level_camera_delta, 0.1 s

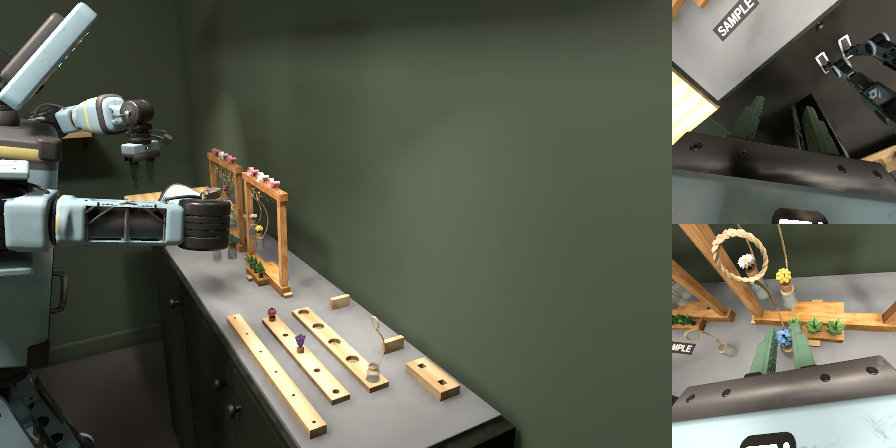R -281 472 1308, 56 57 60, 72 3 -69, 19. L -573 366 1501, 0 100 -2, -35 -2 -94, 51. Base. Camera 602, 0 31 95, 100 -1 0

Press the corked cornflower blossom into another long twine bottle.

R545490469500519500481 L500500500 B500500500
